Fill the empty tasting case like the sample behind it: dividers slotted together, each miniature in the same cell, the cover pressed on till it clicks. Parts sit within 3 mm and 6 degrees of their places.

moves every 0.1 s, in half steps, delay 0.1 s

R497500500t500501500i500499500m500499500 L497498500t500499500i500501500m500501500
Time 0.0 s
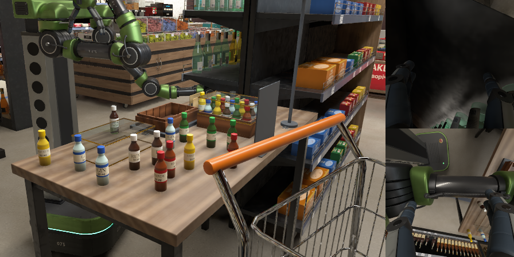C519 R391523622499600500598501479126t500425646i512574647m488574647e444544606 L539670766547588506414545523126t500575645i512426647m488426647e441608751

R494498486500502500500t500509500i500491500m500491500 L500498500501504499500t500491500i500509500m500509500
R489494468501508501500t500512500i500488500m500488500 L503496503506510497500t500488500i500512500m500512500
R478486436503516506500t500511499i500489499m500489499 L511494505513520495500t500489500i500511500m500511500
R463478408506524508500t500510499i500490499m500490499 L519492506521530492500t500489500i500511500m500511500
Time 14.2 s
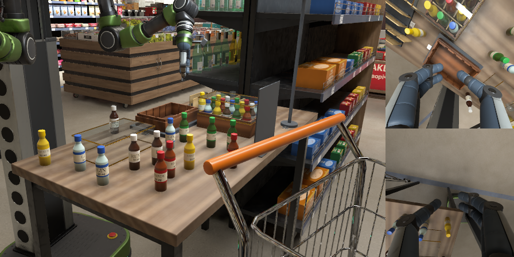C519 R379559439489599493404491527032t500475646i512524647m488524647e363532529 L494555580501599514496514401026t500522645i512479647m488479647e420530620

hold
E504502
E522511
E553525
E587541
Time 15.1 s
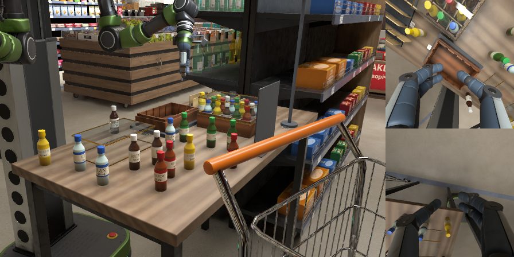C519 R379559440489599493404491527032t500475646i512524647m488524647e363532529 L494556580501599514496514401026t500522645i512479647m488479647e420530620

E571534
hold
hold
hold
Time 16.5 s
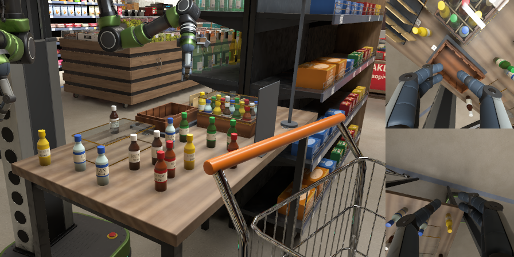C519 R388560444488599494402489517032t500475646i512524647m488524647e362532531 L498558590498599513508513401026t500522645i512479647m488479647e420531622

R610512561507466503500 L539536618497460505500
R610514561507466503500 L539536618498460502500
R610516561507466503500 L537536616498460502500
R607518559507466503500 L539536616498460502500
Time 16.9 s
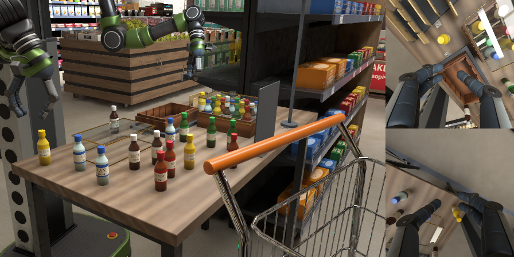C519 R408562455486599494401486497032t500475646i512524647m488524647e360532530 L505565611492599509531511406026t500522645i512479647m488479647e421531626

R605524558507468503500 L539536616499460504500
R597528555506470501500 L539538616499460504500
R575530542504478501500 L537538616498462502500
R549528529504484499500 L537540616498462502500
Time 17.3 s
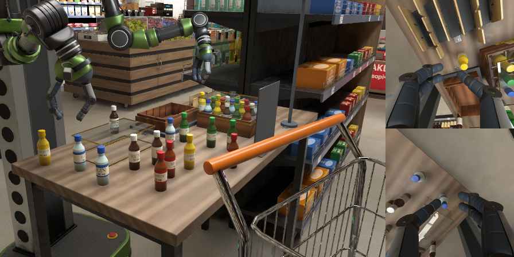C519 R428566466484599494405483474032t500475646i512524647m488524647e363532524 L513573634487599505556511418026t500522645i512479647m488479647e427529631

R524520515 L536542614500462502500
L536542612500462502500
L534546608500462502500
L532548600498464502500
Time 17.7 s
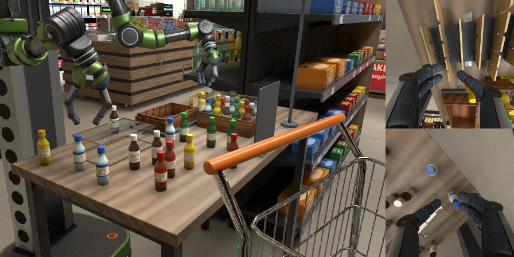C519 R433570469485599495406484470032t500475646i512524647m488524647e364532523 L519580651485599500571511431026t500522645i512479647m488479647e433527636

L523546576498474502500
L515538548500484502500
L505524521
hold
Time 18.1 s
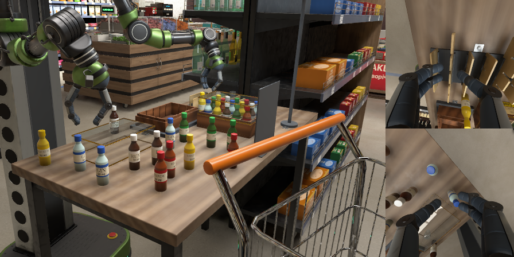C519 R433570469485599495406484470032t500475646i512524647m488524647e364532523 L524589667482598496582513445026t500522645i512479647m488479647e441523643

hold
hold
hold
hold
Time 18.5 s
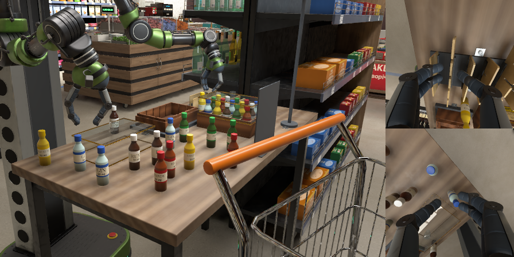C519 R433570469485599495406484470032t500475646i512524647m488524647e364532524 L524590667483598497583513445026t500522645i512479647m488479647e441523643

hold
R498498498
R496498499
hold
hold
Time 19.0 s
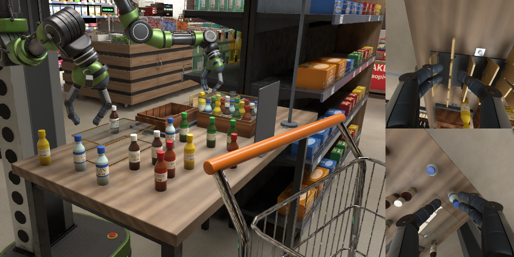C519 R433570469485599495406484470032t500475646i512524647m488524647e364532523 L524590667483598497583513445026t500522645i512479647m488479647e441523643

hold
L494514499500498498500t500496500i500505500m500505500
L494532499t500495500
L494540499t500495500i500506500m500506500
L496534499t500495500i500506500m500506500
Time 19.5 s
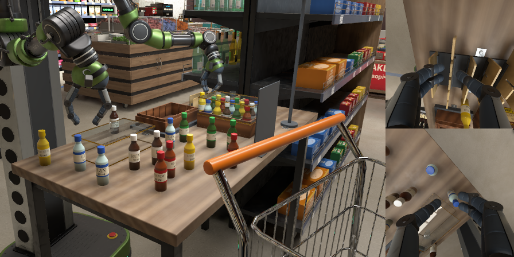C519 R433570469485599495406484470032t500475646i512524647m488524647e364532524 L524592667483599497583512446020t500519645i512482647m488482647e440523643

L498524500t500495500i500506500m500506500
L498514500t500495500i500506500m500506500
L498506500t500495500i500506500m500506500
Lt500495500i500506500m500506500
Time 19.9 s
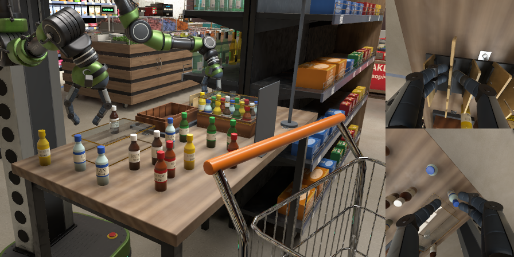C519 R433570469485599495406484470032t500475646i512524647m488524647e364532524 L524597667483599497583512446007t500513645i512489647m488489647e441523643

Lt500495500i500505500m500505500
L498496498t500496498i500504498m500504498
L498482498t500487493i500511494m500511494
L495460497t500478487i500517490m500517490
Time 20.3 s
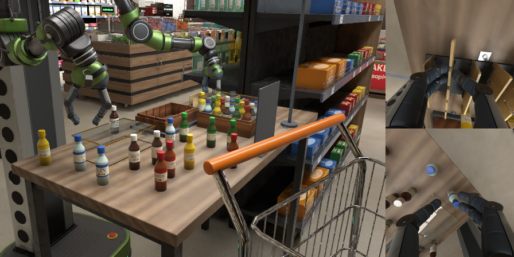C519 R433570469485599495406484470032t500475646i512524647m488524647e364532524 L524597667484599497583512446001t500510646i512493648m488493648e441523643

L492428485t500477486i500518490m500519490
L483406468
L471404441t500478488i500518491
L460416417500500500500
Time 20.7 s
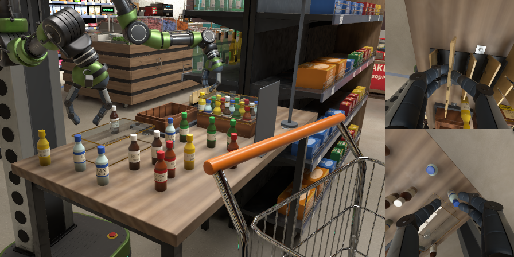C519 R433570469485599495406484470032t500475646i512524647m488524647e364532524 L523587665484599497583512446000t500508644i512494646m488494646e438524641

L451436398500500500500
L450448388
L447462384502500500500
L447468382
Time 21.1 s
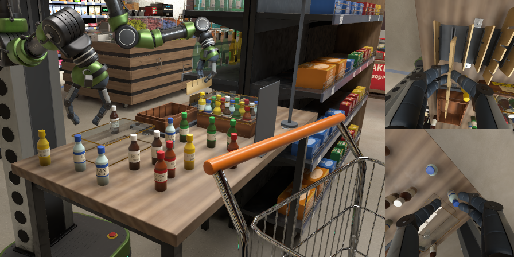C519 R433570469485599495406484470032t500475646i512524647m488524647e364532524 L515575648484599497583512446000t500508644i512494646m488494646e427529634

L445478383
L445482383
L445490381500500500500
L445496381
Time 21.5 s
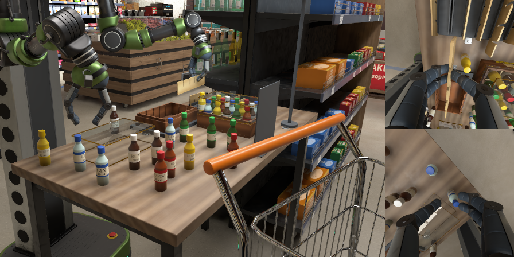C519 R433570469485599495406484470032t500475646i512524647m488524647e364532524 L505570625485599499583512446000t500508644i512494646m488494646e413532627

L447504380500500498500
L447510382
L447524386500500498500
L451536396
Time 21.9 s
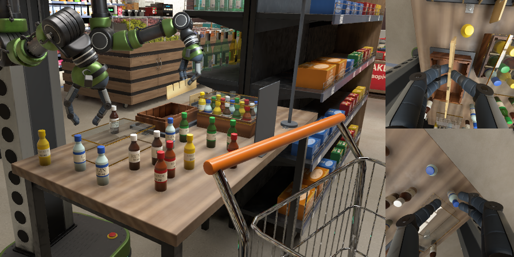C519 R433570469485599495406484470032t500475646i512524647m488524647e364532523 L497570606486599499583512446000t500508644i512494646m488494646e406532626

L465542424
L480542456
L490530483
hold
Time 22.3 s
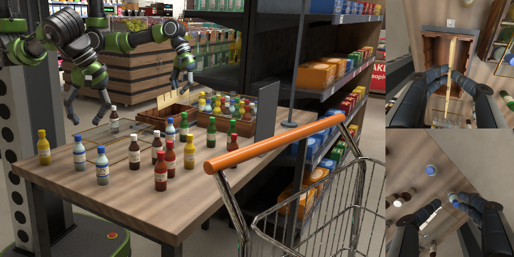C519 R433570469485599495406484470032t500475646i512524647m488524647e364532523 L490577591486599500583512446000t500508644i512494646m488494646e402532627

hold
hold
hold
hold
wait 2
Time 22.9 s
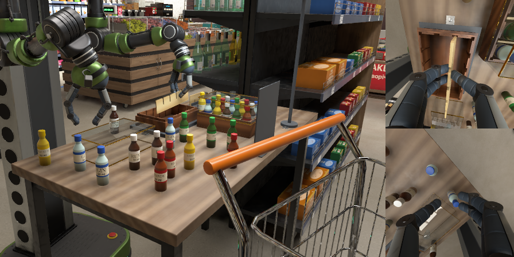C519 R433570469485599495406484470032t500475646i512524647m488524647e364532523 L490579590486599499583511446000t500508644i512494646m488494646e401532627

hold
L499514504501500504500
L499528506499500508500
L499530506
L499522504
L498512500498500502500
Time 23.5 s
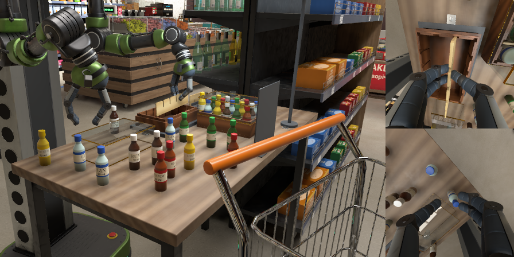C519 R433570469485599495406484470032t500475646i512524647m488524647e364532523 L490583591482598499583514446000t500508644i512494646m488494646e403532627

L496510499
L498514500496500503500
L498524502494500503500
L501542504
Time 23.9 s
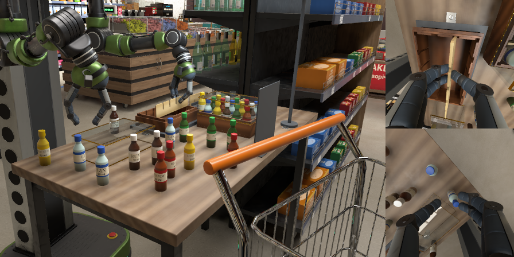C519 R433570469485599495406484470032t500475646i512524647m488524647e364532523 L489585591481598498583515446000t500508644i512494646m488494646e403532627

L500554502
L498548502
L498532500
L498516500
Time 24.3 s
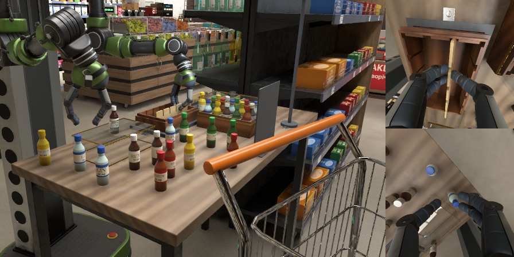C519 R433570469485599495406484470032t500475646i512524647m488524647e364532523 L490594591480598496583515446000t500508644i512494646m488494646e403532627

L498508500
L498504502t500479488i500519490m500520489
hold
hold
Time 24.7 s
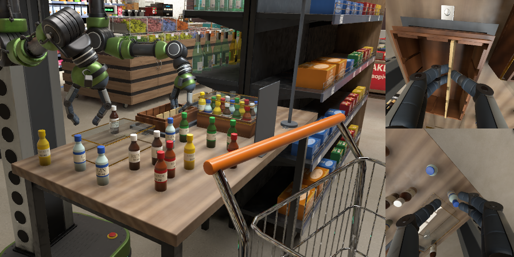C519 R433570469485599495406484470032t500475646i512524647m488524647e364532523 L490596591480598496583515446000t500509644i512494646m488494646e403532627

hold
Lt500489495i500510496m500510496
L498500500t500499500i500501500m500501500
Lt500501500i500499500m500499500
Lt500502500i500497500m500497500
